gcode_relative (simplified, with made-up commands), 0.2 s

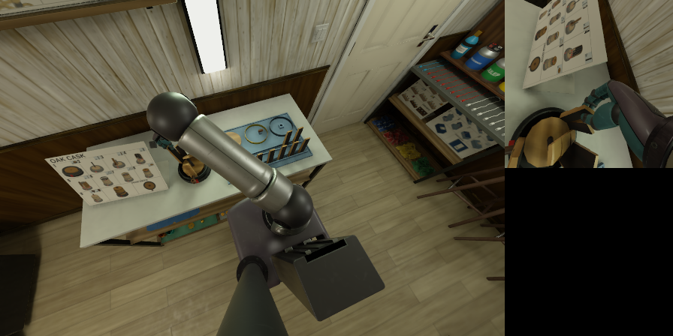R 582 364 194, -6 -12 -99, 60 79 -13, 6, tips 15 35 125, 24 58 126, 7 56 126, -10 42 58, -22 41 53. Base. Camera 1 135 919, 41 -15 -90, -35 -94 0

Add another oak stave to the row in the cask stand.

G91 G1 X1.3 Y2.9 Z-1.9 A0.0 B0.0 C0.0 S0.0
